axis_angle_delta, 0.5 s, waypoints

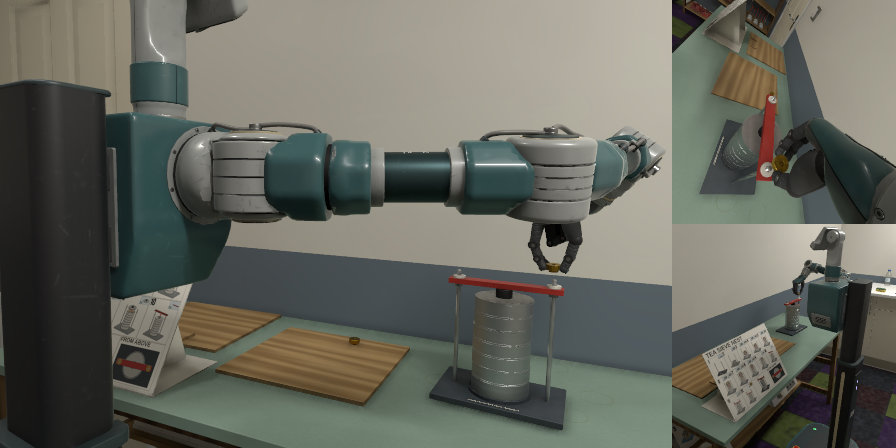R 544 -445 271, 2 1 -100, 29 96 2, 18, tips 13 28 125, 24 61 125, 6 61 125, -10 43 56, -22 41 51. Base. Camera -368 -553 416, 84 53 -10, 53 -85 2

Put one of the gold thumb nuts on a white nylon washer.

position: -0.4 -0.4 -1.6; rotation: 0.74 -0.62 -0.26 0.1; gripper: 0.4; thumb: 0.1 1.5 -0.4; index: -0.2 -0.9 -0.3; middle: 0.1 -0.7 -0.3; ring: 0.0 0.0 0.0; little: 0.0 0.0 0.0
base: 0.0 0.0 0.0
